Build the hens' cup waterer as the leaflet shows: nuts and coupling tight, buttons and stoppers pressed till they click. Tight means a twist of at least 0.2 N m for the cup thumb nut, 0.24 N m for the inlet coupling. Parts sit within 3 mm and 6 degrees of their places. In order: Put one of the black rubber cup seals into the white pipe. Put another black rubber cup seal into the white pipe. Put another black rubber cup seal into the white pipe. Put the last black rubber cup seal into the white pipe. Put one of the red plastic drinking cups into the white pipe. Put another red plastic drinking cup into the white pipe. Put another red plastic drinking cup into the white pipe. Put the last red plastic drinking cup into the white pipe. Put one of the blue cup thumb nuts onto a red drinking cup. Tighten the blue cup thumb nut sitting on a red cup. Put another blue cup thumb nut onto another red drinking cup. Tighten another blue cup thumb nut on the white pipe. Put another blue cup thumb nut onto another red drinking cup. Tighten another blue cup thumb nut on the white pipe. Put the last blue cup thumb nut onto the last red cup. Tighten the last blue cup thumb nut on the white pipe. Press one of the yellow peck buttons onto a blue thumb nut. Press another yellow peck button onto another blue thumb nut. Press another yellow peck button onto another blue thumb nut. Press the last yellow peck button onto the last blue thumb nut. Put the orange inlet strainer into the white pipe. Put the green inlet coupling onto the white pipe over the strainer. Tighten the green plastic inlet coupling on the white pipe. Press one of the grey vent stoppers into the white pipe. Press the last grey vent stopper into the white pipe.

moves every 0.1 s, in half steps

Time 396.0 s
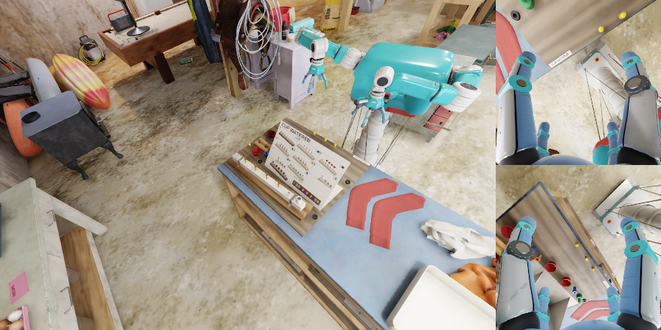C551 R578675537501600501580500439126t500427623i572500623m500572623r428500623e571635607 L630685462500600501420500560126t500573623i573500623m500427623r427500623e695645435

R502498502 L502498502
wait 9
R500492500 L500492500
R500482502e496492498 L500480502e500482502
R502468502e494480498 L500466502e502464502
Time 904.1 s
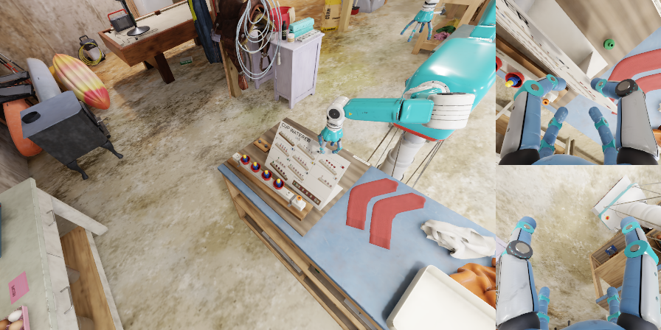C551 R731650592499600500425499434126t500427623i572500623m500572623r428500623e801595571 L570677412499600500576501565047t500530623i530500623m500470623r470500623e626603371

L567490579
L559508584500498498500e480508505
L545532584e453518514
L527556579502498498500e433526523
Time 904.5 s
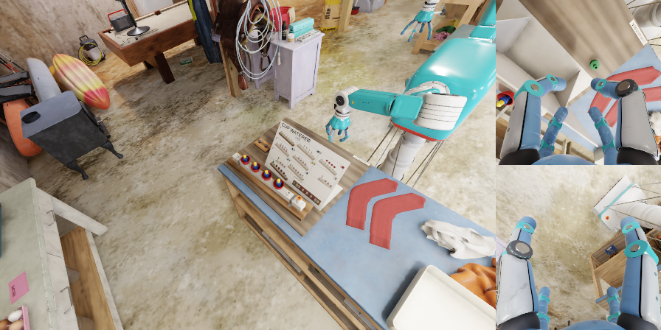C551 R732650592499600500425499434126t500427623i572500623m500572623r428500623e801595571 L582681430500600499575501566047t500530623i530500623m500470623r470500623e622604372

L515576565502496500500
L510588552
L513594529
L522598503
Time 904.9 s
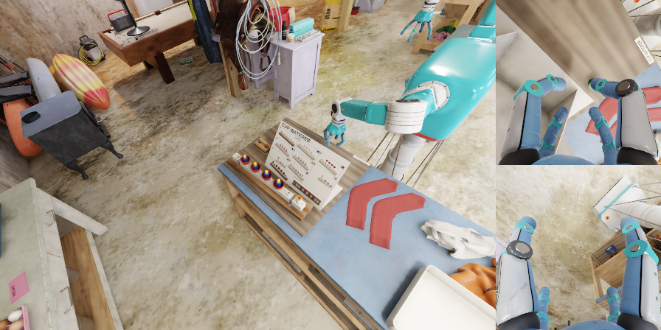C551 R731650592499600500425499434126t500427623i572500623m500572623r428500623e801595571 L585701440500600500574500567047t500530623i530500623m500470623r470500623e606612379

L531596477
L536590458
L538582448500500500500
L538576442
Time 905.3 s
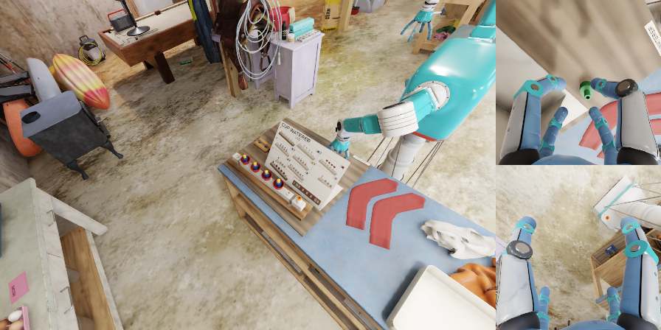C551 R731650592499600500425499434126t500427623i572500623m500572623r428500623e801595571 L593721430500600500574500567047t500530623i530500623m500470623r470500623e603616380

L534566449
L526550459
L517528473
L508510488
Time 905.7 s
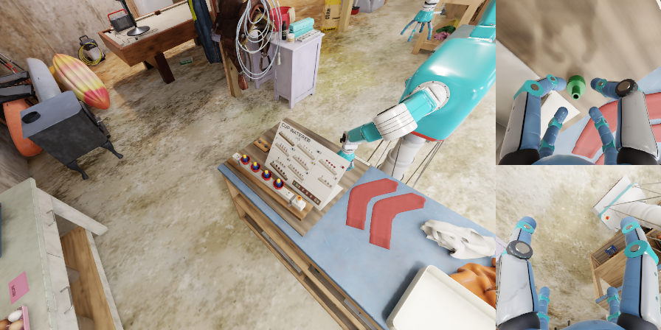C551 R731650592499600500425499434126t500427623i572500623m500572623r428500623e801595571 L598731422500600500574500567047t500530623i530500623m500470623r470500623e602618380

L502500498
hold
hold
hold
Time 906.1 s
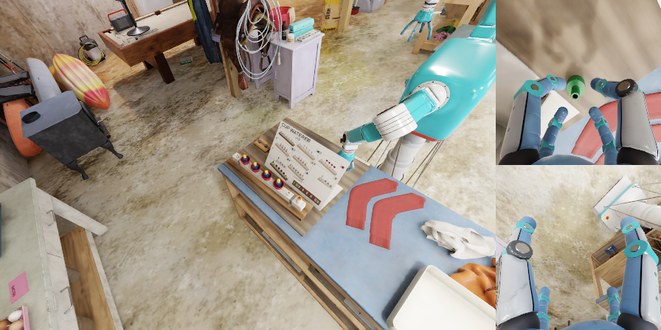C551 R731650592499600500425499434126t500427623i572500623m500572623r428500623e801595571 L598731422500600500574500567047t500530623i530500623m500470623r470500623e602618380

L496510492
L493524486
L495532486
L496534488
